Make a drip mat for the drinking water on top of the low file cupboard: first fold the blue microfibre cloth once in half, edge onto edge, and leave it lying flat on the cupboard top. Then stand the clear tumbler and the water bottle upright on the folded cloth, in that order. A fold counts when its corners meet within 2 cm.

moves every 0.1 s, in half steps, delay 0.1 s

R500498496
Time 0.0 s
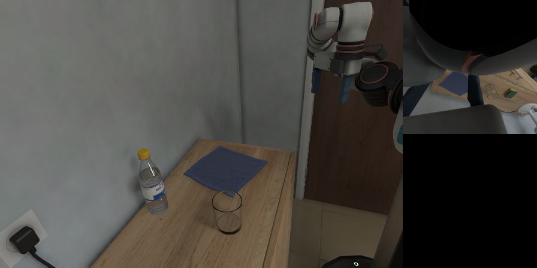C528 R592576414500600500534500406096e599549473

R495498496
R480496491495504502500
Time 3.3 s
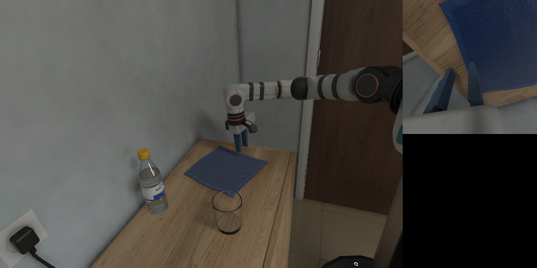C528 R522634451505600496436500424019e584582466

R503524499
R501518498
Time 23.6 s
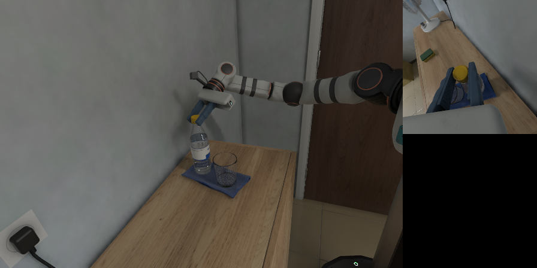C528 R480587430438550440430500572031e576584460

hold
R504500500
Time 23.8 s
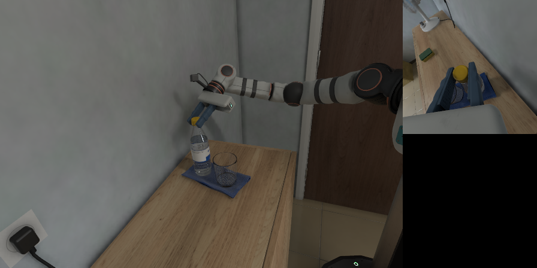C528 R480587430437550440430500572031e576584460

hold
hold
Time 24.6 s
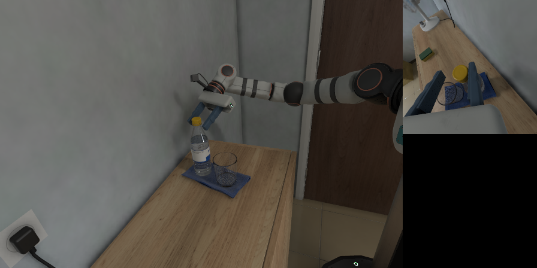C528 R480587430438550440431500572059e576584460

R500496500
R495482506
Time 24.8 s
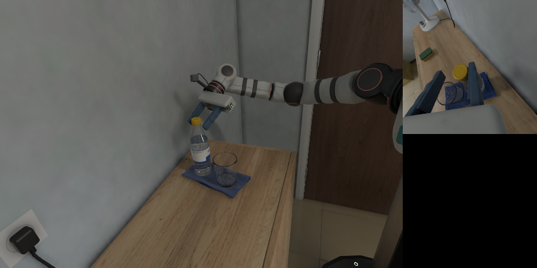C528 R480587430438550440431500572059e576584460

R490462511
R494440504
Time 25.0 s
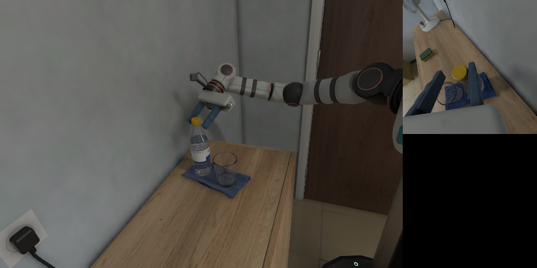C528 R479586431438550440430500572059e574584459

R504424491500500500518
R528428469
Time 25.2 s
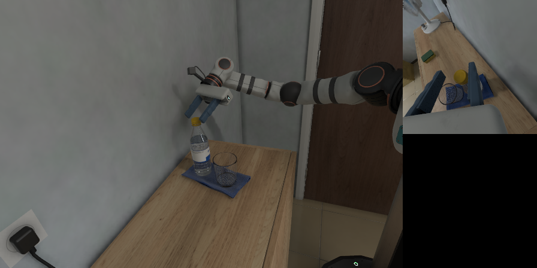C528 R478580432438550440430500572059e571582457

R549442448500500500531
R556452440
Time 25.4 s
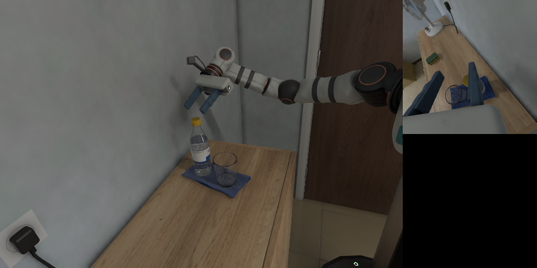C528 R482570428438550440431500572084e572579459

R553458443499500502506
R539470454
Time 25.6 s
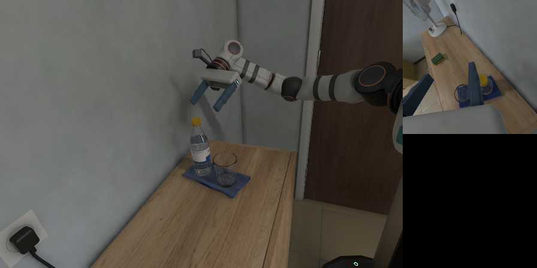C528 R487566423438550440431500572090e573578460

R526480468500498500500
R512490484
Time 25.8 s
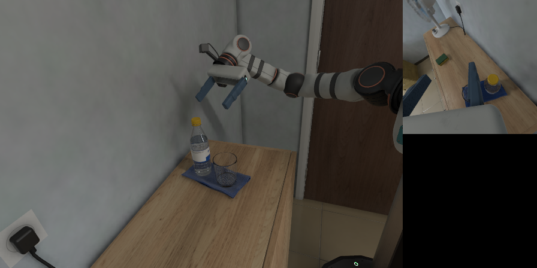C528 R492562417437550440431500572096e576576463

hold
hold
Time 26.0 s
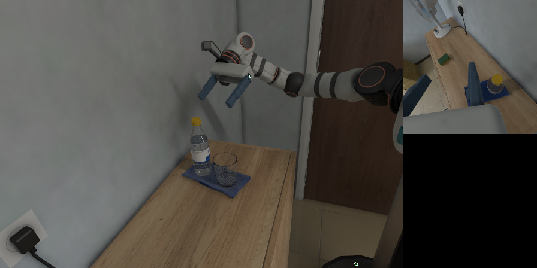C528 R492562416437550440431500572096e576576463

hold
hold
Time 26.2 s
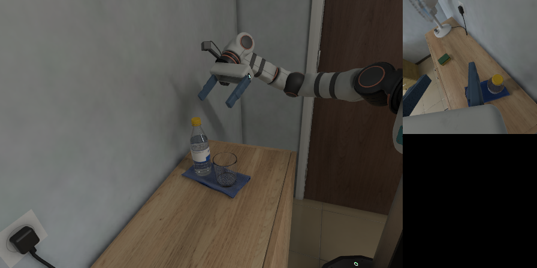C528 R492562416438550440431500572096e576576463

R502498496
hold
hold
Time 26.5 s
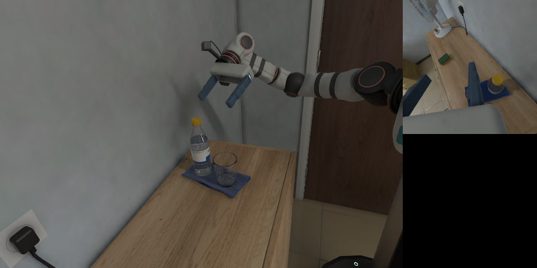C528 R492562416438550440431500572096e576576463

hold
hold
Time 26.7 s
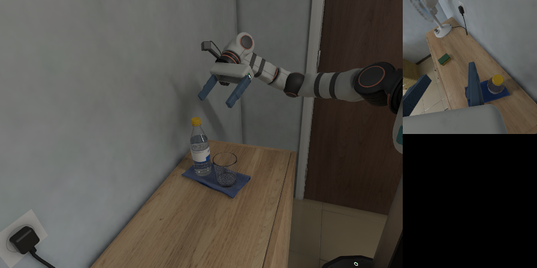C528 R492562416438550440431500572096e576576463

hold
hold
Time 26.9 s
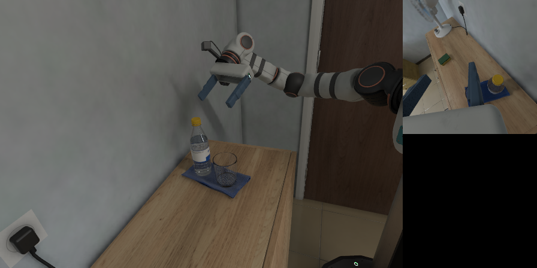C528 R492562416438550440431500572096e576576463

hold
hold
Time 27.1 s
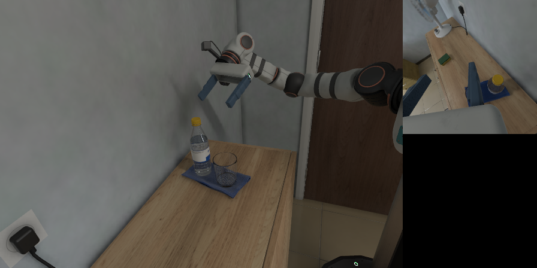C528 R492562416438550440431500572096e576576463

hold
hold
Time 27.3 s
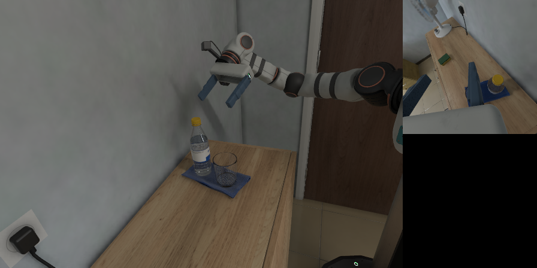C528 R492562416438550440431500572096e576576463

done
